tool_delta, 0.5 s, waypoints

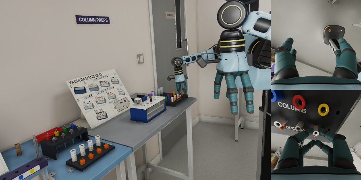R 300 393 1433, 13 99 -4, 35 -1 94, 8, tips 19 -12 130, 19 13 131, -19 5 128, -19 -7 129. L 245 185 544, 0 100 0, 5 0 100, 112, tips 19 66 131, 19 -66 131, -19 -66 131, -19 66 131. Base. Camera 451, -2 23 97, 100 9 0

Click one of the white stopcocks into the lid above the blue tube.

R501461406501500500492t500512494i500480490m500486493r500514493 L500500500 B500500500
